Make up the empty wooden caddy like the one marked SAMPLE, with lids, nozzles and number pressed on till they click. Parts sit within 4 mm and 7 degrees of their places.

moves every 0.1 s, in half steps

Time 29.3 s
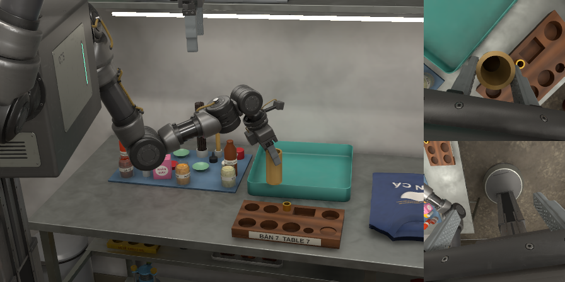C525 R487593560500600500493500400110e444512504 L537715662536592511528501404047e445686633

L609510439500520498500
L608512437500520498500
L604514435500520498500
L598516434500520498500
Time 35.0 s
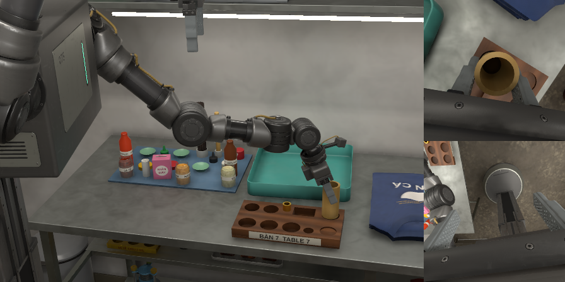C525 R487593560500600500493500400110e444512505 L573733637537593501506499400046e477667627

L500516500
L500522500
L500524500
L500518500
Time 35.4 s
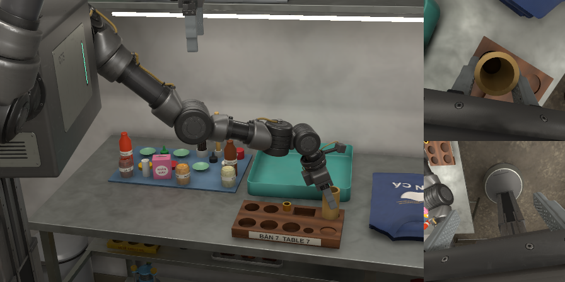C525 R487593560500600500493500400110e444512504 L573738637537593501506499400046e478665627

L500510500
hold
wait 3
L500500500500500500511
hold
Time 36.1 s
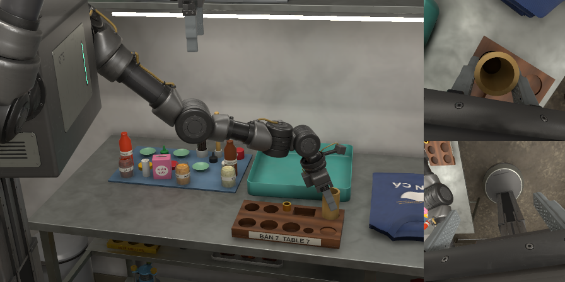C525 R487593560500600500493500400110e444512504 L573738637537593501506499400046e479665627

hold
hold
hold
hold
L500490500
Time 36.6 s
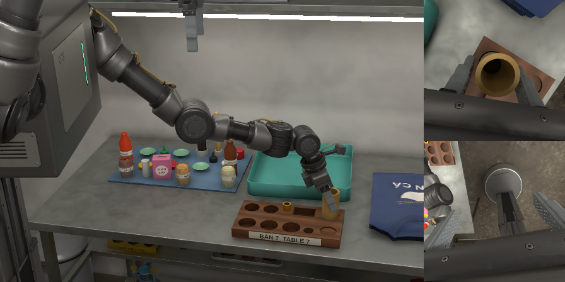C525 R487593560500600500493500400110e444512504 L573738637537593501506499400057e479665627

L500474500
L500458498
L500446498
L496446503500498502500
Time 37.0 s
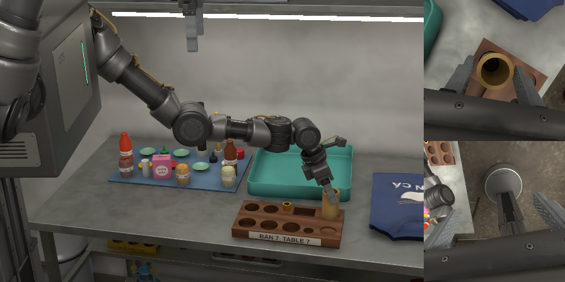C525 R487593560500600500493500400110e444512504 L573731637537593501506499400057e477667627

L489452508500494502500
L476460517500488502500
L458464530501482504500
L438468545501476504500
